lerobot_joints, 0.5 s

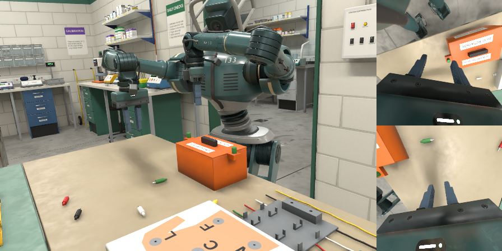R joints 108 31 -102 94 -75 87 -9, 475 -121 170, -1 -1 -100, 94 -35 -1, 26. L joints 105 12 -77 121 110 -97 60, 259 -6 225, 1 1 -100, 77 63 2, 60. Torso joints 386. Base. Camera 1104 567 383, -78 -58 -24, -58 81 -7
{"right_j1.pos": 107.7, "right_j2.pos": 31.1, "right_j3.pos": -101.8, "right_j4.pos": 93.9, "right_j5.pos": -74.7, "right_j6.pos": 87.2, "right_j7.pos": -8.5, "right_grip.pos": 24, "left_j1.pos": 104.7, "left_j2.pos": 12.3, "left_j3.pos": -76.8, "left_j4.pos": 120.5, "left_j5.pos": 110.3, "left_j6.pos": -97.1, "left_j7.pos": 60.2, "left_grip.pos": 54, "t1.pos": 385.5, "forward.pos": 0.0, "left.pos": 0.0, "turn_left.pos": 0.0}

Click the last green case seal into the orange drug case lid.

{"done": true}
